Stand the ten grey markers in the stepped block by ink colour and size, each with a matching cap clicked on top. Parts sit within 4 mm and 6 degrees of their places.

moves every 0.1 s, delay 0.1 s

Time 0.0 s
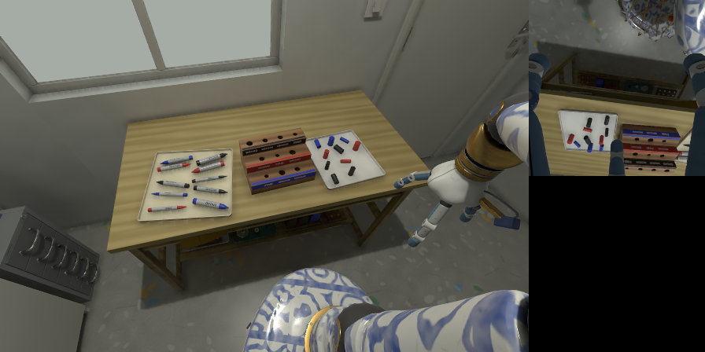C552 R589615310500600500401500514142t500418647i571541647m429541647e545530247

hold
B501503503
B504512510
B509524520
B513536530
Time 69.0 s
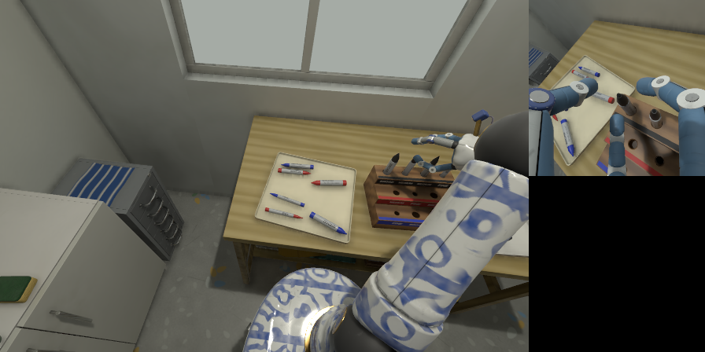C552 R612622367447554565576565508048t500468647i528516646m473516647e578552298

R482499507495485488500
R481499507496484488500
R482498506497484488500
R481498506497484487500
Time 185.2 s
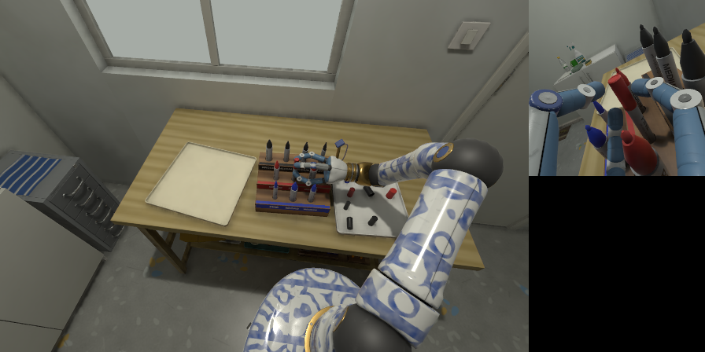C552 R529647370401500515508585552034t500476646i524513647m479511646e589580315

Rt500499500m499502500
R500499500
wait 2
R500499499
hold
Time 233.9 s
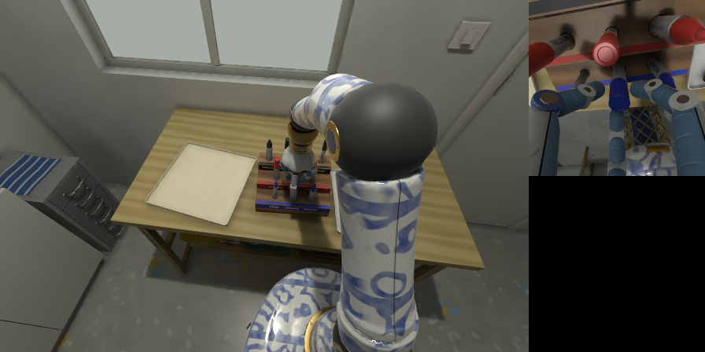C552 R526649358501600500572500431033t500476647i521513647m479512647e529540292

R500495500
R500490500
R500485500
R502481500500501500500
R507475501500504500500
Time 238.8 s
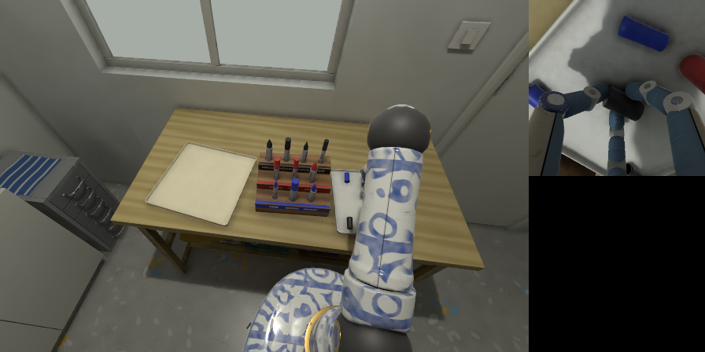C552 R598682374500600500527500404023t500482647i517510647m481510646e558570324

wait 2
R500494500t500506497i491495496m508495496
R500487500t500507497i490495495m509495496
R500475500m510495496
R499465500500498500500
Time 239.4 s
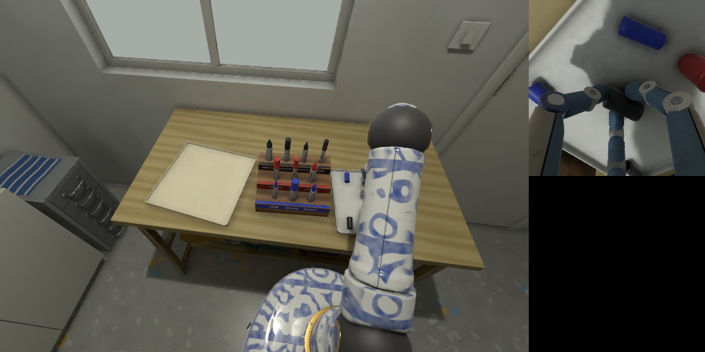C552 R598679374500600500527500404022t500483646i516509646m482510646e557567322

R496457500498494500500
R494453501496489500500
R491452502495484500500
R488453502495482500500
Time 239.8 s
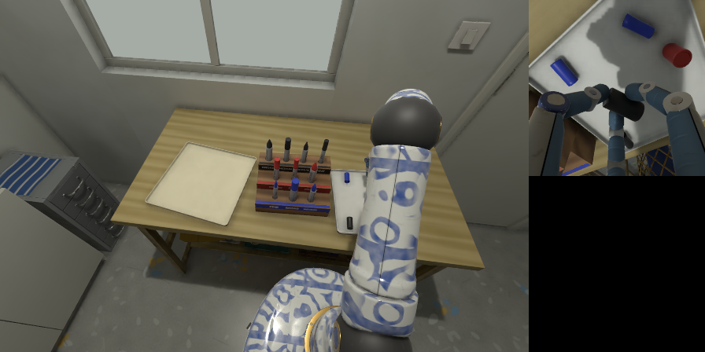C552 R596661374500600497538497407022t500483646i516509646m482510646e554559317

R486453502494481499500
R486452502494481499500
R485452502494480500500
R486453502494481501500
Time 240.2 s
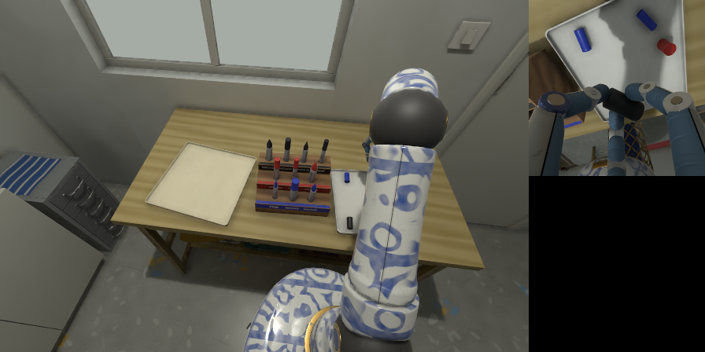C552 R591641375503599490561490421022t500483646i516509646m482510646e551555313

R486456503493481500500
R486462503493481500500
R485473502494481500500
R485483502494481501500
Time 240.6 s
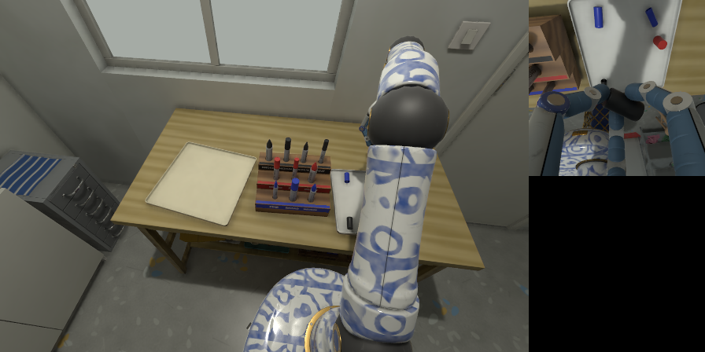C552 R585624376507598483580484443022t500483646i516509646m482510646e549554312

R486493502493481501500
R486499503493481500500
R486501503494481500500
R485500502493481500500
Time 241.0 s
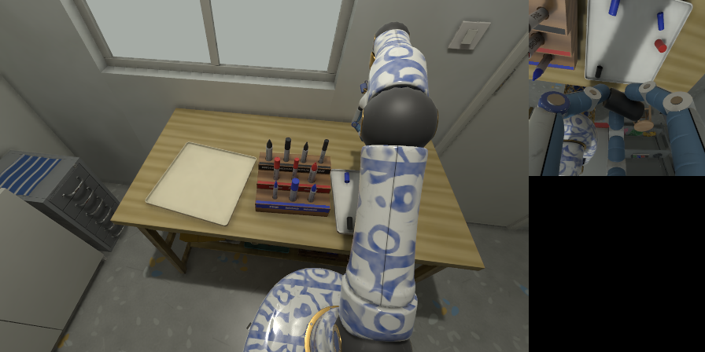C552 R579621376512596476593480468022t500483646i516509646m482510646e546556314

R485500502493481500500
R485501502493481500500
R486500501493482500500
R486500502493482500500
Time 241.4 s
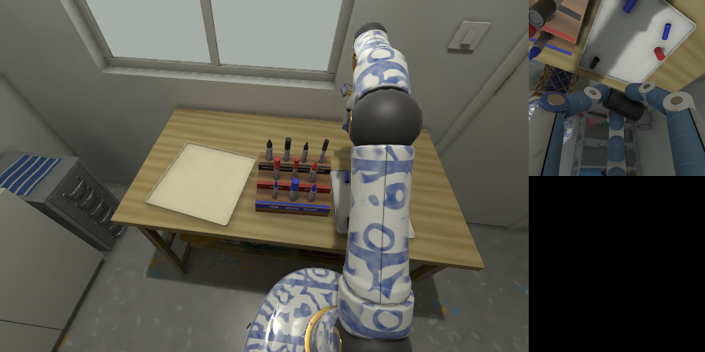C552 R573621377519594471598479497022t500483646i516509646m482510646e543558317

R486500502493482501500
R485500502492481500500
R485500502492481500500
R485501502492482500500
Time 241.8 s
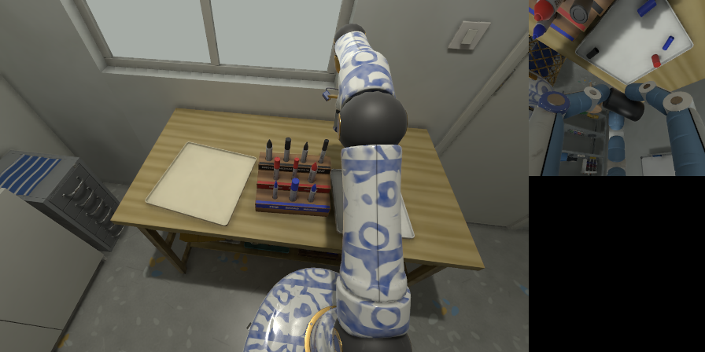C552 R567621378528590468595480526022t500483646i516509646m482510646e539560318

R486501502492482500500
R486500502492482500500
R486500502492482500500
R485500502492482499500
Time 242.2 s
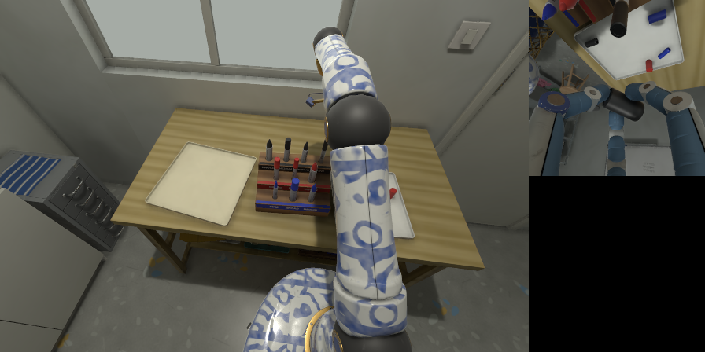C552 R562621379536587466584485552022t500483646i516509646m482510646e535562320

R485500501491483499500
R485500501491482499500
R486501502491482499500
R485501502491482499500
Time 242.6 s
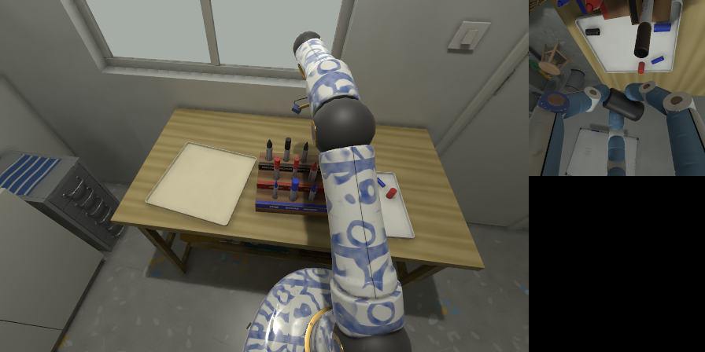C552 R556621380546582466568492573022t500483646i516509646m482510646e530564320

R485500502490483499500m511496496
R486500501490483498500
R486500501490483498500
R485500501490483498500
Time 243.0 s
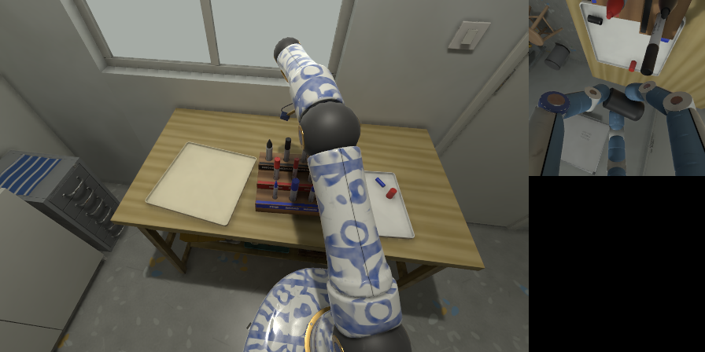C552 R550621381556576468547503588022t500483646i517509646m482510646e525566321

R485500502490483498500
R486501501490483498500
R485501501490483497500
R485500501490483497500
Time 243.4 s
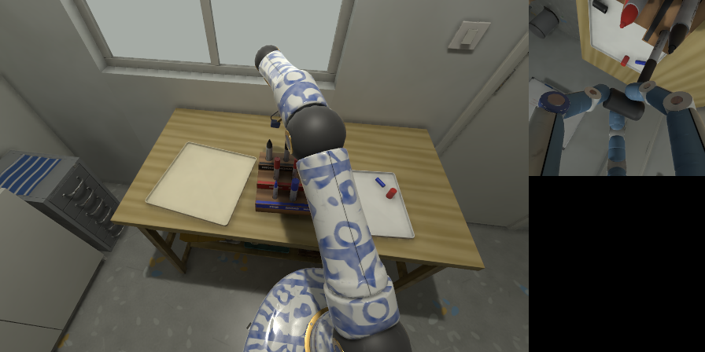C552 R544621382566570472525515596022t500483646i517509646m482510646e520568320

R485500502489483497500
R486500501489484497500
R486501501489484496500
R486501501489484495500e491502498
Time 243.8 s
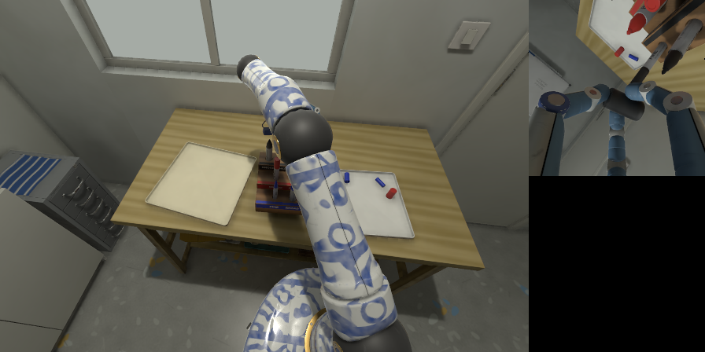C552 R539621382575563479502530595022t500483646i517509646m482510646e515569319

R486501501489484495500
R486500501489485495500
R485500501489485495500
R486500501489485495500
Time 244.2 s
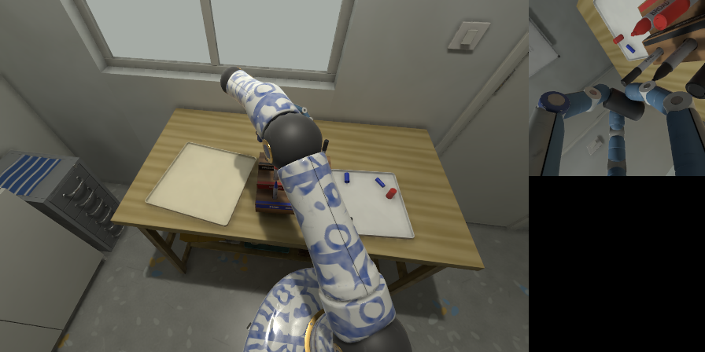C552 R533621383583554487484545588022t500483646i517509646m482510646e511570318

R486501501488485494500i490497496m510495495
R486500501488485493500
R485501501488485493500
R486500501489485493500
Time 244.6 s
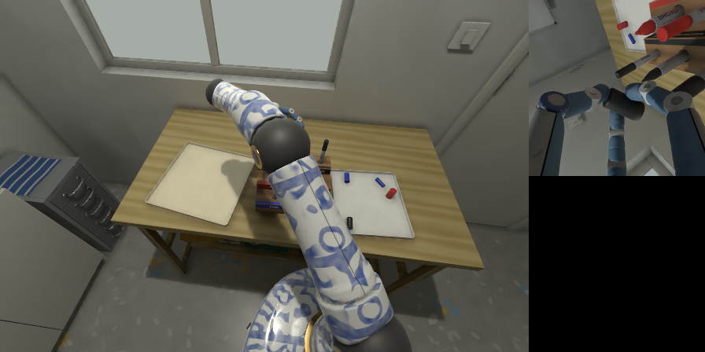C552 R527621384589545497471561573022t500483646i516510646m482510646e506571316

R486501501489485492500
R486501501489486492500
R486501501489487491500
R486500501489487491500
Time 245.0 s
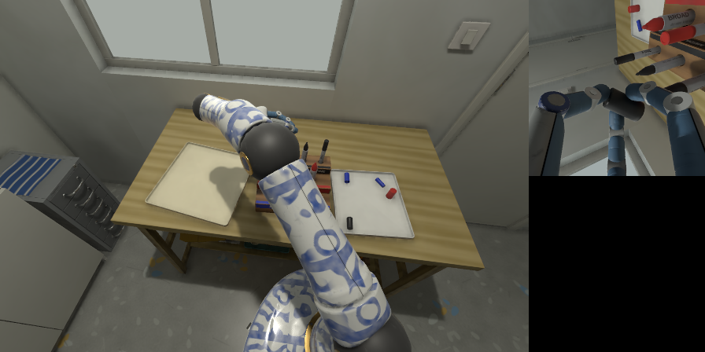C552 R521621385593536510465576556022t500483646i516510646m482510646e502571314

R486500500489486490500
R486500500489486490500
R486501501489487489500
R486501501489488488500
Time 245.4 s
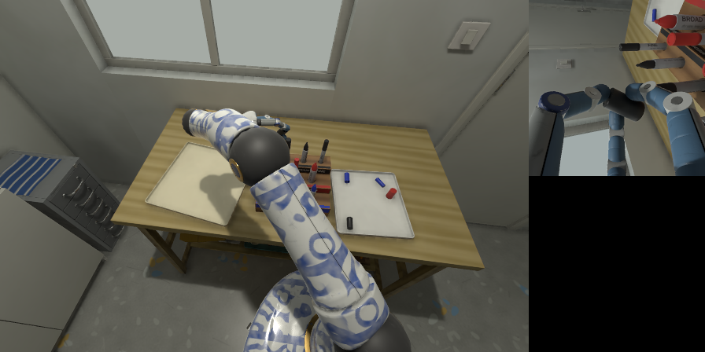C552 R515621386594525523468588535022t500483646i516510646m482510646e498571311

R487500501490488488500
R487500501490488488500
R487501501490488487500
R486502501490489486500
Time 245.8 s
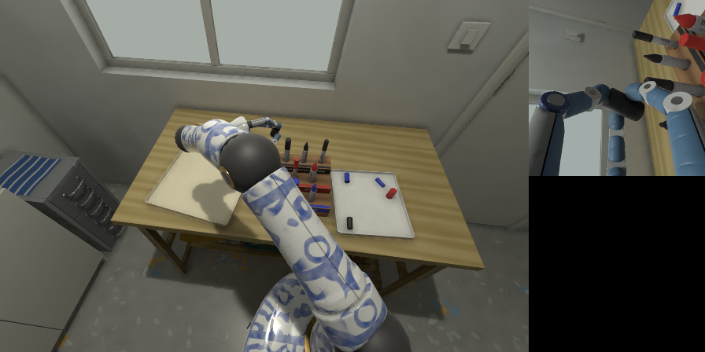C552 R509621387592513536480596517022t500483646i516510646m482510646e494572309

R488503500491489486500
R490504500492490487500
R494505500494493491500
R497504501497496495500
